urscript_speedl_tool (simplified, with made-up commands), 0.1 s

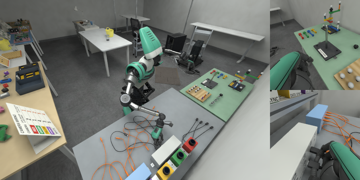R 218 926 374, 30 86 -41, -80 -1 -60, 6, tips 18 32 107, 19 60 109, 6 45 62, -10 43 56, -22 42 51. L 732 756 1232, 22 87 -44, -90 1 -44, 72, tips 15 12 123, 15 -106 124, 6 -43 75, -10 -40 66, -21 -39 60. Base. Camera 1748, 2 68 74, 100 -2 0

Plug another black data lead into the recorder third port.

right: speedl(in_tool([0.007, -0.005, 0.007, 0.00, 0.00, 0.00]), a=5)
right: rq_move(255)
right: set_thumb([0.000, 0.000, 0.000])
right: set_index([0.000, 0.000, 0.000])
right: set_middle([0.000, 0.000, 0.000])
right: set_ring([0.000, 0.000, 0.000])
right: set_little([0.000, 0.000, 0.000])
left: speedl(in_tool([0.000, 0.000, 0.000, 0.00, 0.00, 0.00]), a=5)
left: rq_move(66)
left: set_thumb([0.000, 0.000, 0.000])
left: set_index([0.000, 0.000, 0.000])
left: set_middle([0.000, 0.000, 0.000])
left: set_ring([0.000, 0.000, 0.000])
left: set_little([0.000, 0.000, 0.000])
set_base([0.000, 0.000, 0.00])
